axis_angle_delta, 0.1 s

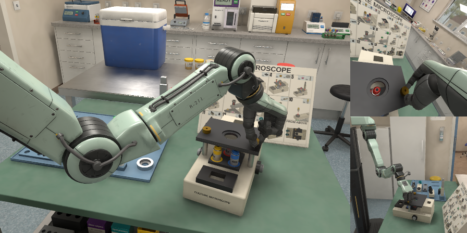R 416 -610 168, 1 -2 -100, 43 -90 2, 4, tips 12 40 148, 22 73 150, 9 53 85, -14 50 75. Camera -233 -367 561, 89 -2 -45, -1 -100 3

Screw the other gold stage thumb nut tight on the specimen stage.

position: 0.4 0.4 0.1; rotation: 0.62 -0.73 0.28 0.2; gripper: 0.1; thumb: 0.9 -0.2 0.0; index: -0.1 0.0 -0.1; middle: 0.0 0.0 -0.1; ring: 0.0 0.0 0.0
